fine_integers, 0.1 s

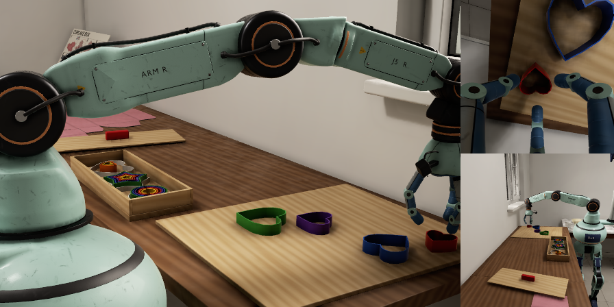R -240 -669 906, 1 1 -100, 96 -26 1, 55, tips 0 -35 147, 31 17 147, -31 18 147. Base. Camera -955 249 1325, 81 -53 -26, -54 -84 0
-23985,-66907,90598,-24956,-19062,-236,5456,0,-3527,14695,3051,1742,14667,-3068,1772,14705,0,0,0

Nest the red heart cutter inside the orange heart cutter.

-24054,-66993,90198,-24827,-19132,-84,5464,0,-3536,14693,3062,1744,14661,-3072,1786,14699,-4,1,0
